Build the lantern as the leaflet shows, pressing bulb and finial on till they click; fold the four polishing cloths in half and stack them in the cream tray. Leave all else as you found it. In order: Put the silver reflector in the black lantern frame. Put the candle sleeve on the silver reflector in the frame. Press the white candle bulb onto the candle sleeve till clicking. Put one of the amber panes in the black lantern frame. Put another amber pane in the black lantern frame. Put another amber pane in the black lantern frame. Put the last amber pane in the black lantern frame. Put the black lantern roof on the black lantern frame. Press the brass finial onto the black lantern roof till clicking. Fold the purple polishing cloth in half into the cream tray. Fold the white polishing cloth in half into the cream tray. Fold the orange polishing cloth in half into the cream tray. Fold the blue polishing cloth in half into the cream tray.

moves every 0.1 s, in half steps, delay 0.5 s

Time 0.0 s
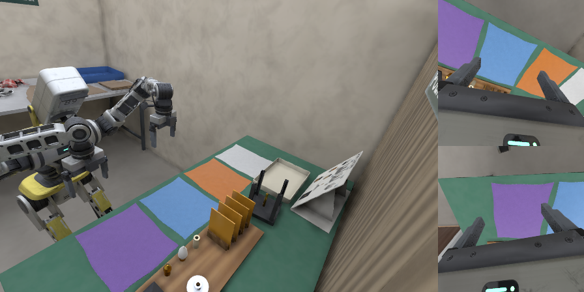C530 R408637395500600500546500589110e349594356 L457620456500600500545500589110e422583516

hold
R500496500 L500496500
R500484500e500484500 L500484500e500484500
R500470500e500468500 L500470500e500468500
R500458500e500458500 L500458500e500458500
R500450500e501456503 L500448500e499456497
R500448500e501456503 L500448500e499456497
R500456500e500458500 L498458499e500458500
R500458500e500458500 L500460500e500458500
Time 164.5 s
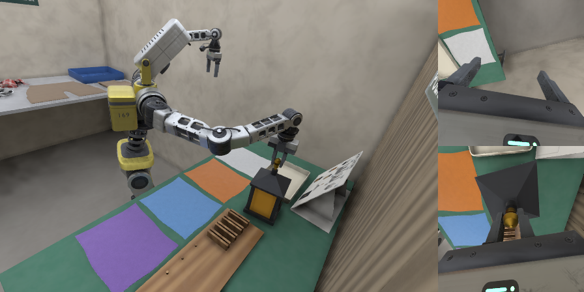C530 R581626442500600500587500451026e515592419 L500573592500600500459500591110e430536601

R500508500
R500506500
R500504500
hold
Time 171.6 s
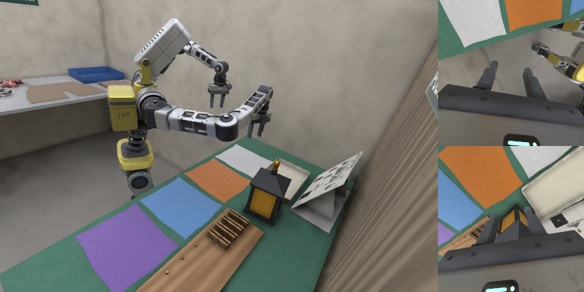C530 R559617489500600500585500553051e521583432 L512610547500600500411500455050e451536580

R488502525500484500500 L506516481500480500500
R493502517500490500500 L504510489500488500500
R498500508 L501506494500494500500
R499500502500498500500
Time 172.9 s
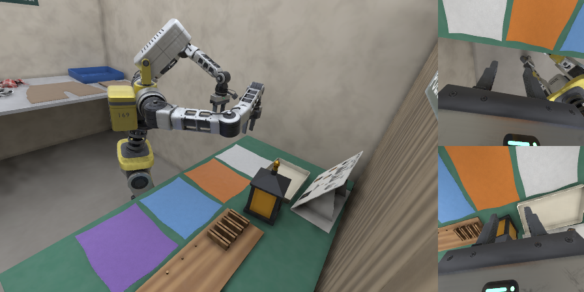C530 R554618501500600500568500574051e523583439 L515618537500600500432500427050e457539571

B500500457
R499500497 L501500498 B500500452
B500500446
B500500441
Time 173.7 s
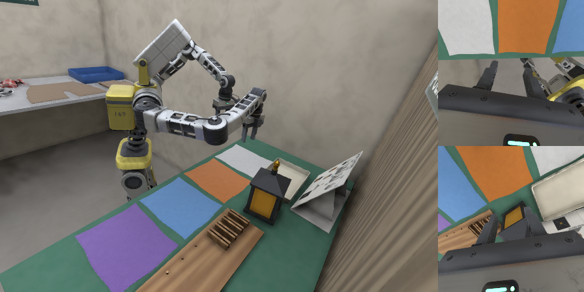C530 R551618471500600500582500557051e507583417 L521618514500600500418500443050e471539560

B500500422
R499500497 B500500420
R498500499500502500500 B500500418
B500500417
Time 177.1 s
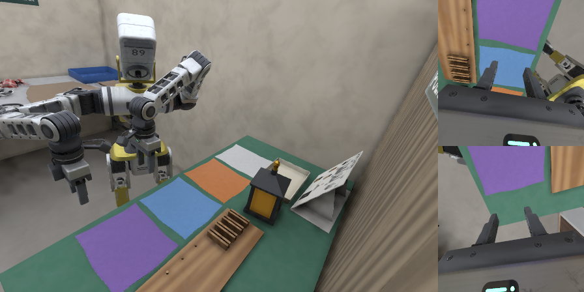C530 R420619364500600500575500434051e357584393 L454618403500600500425500566050e487540463

R500538500e500538500 L500538500e500538500
R500536500e500536500 L500536500e499538502
R500538500e500538500 L500538500e499540502
R500538500e500540500 L500538500e500542500
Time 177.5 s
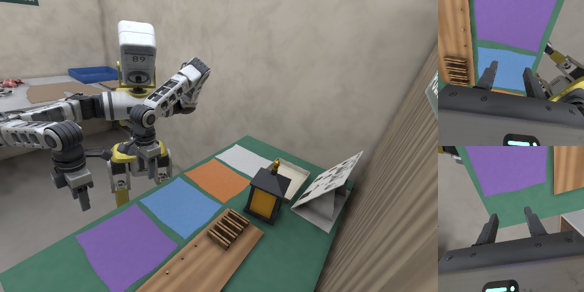C530 R419628364500600500576500434051e356593393 L454627403500600500425500566050e487549462

R500532500e503538499 L500530500e501538503
R500518500e503526499 L500518500e500526504
hold
hold
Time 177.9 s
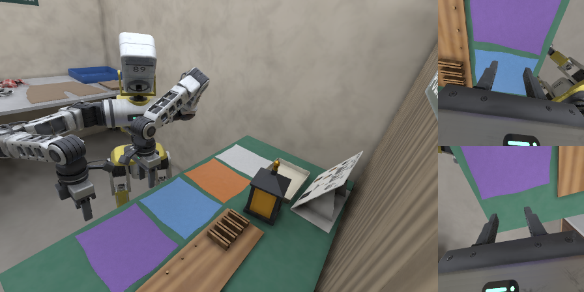C530 R420637364500600500576500434051e356602393 L454637404500600500425500566050e487557462

L500500500
hold
hold
R500512500 L500514500
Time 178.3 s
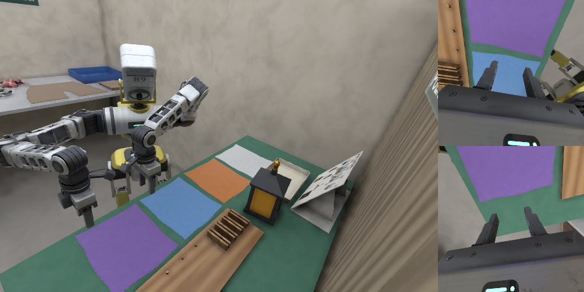C530 R419642364500600500575500434051e357607393 L454642403500600500425500566050e487563463

R503532499 L502532501
R504558498 L503556499e511524481
R505578498 L503578499500498500500e516536472
R504590500500498500500 L504590500e513542468
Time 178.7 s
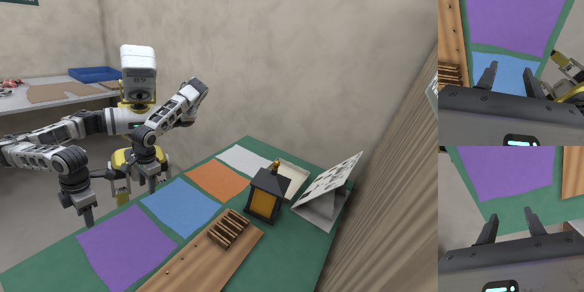C530 R420642364500600500575500434051e357607393 L454642403500600500425500566050e487563463

R504592500 L503592502e516550468
R505592498 L502592501e516556468
R505592498 L503592499e515560469
R505588498500498500500 L504588500500498500500e516562472
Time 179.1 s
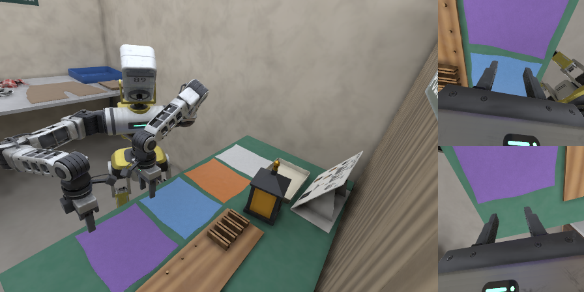C530 R420651364500600500575500434051e356612393 L454651403500600500425500566050e489568459

R504582500 L503582502e518564476
R504566500 L502566501e520560481
R503546499 L503546499e513542489
R501526498 L501526498e505520496
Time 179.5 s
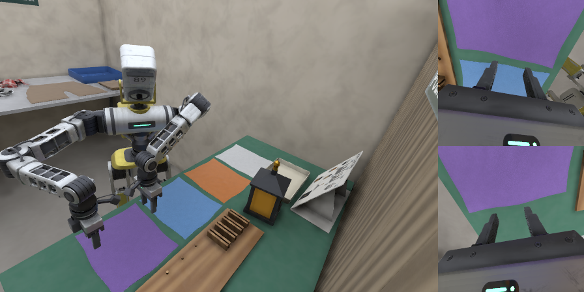C530 R421671364500600500576500435051e356621393 L455671404500600501424500565050e492580452

Le501508498
hold
hold
hold
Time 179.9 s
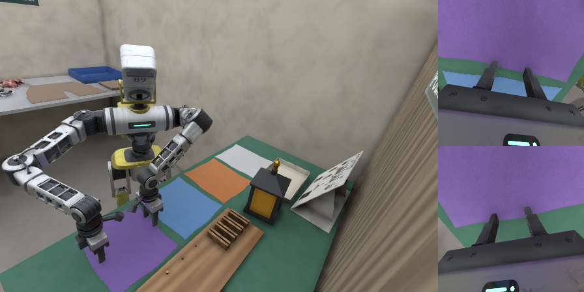C530 R422688363500600500577501436051e358627394 L456688404500600501424499564050e495592447

R500506500 L500506500
R500512500 L500516500
R499510502 L500518500
L499512502
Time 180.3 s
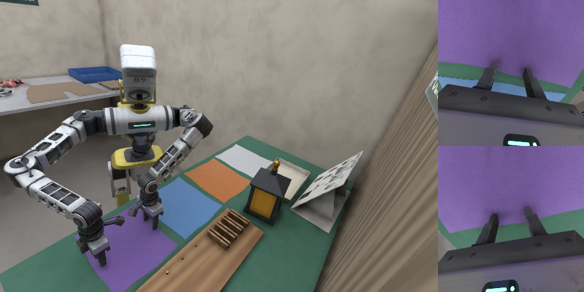C530 R422690363500600500577500436051e358627394 L456690404500600501424500564050e495593447

R500502500
R501504498
R501504498
R501504498
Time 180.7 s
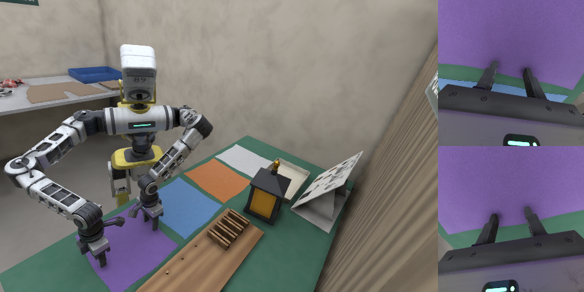C530 R422691363500600500577500436051e358628394 L456692404500600501424500564050e495595447

R501506498 L500506500
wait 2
R501506498500500500497 L500506500500500500497
L500506500500500500508
L500506500500500500497
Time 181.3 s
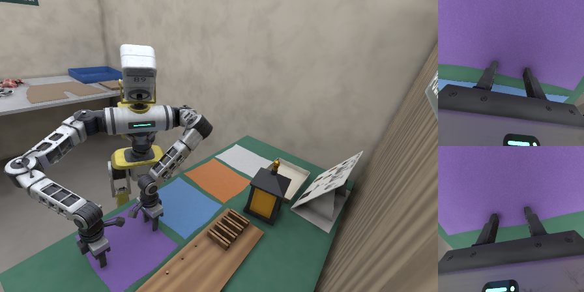C530 R422692364500600500577500436051e358628394 L456692404500600500424500565050e495595447

R501504498501500498496
R501506498501500498508 L500506500500500500497
R500506500500500500508
L502506501500500500497
R500506500500500500508
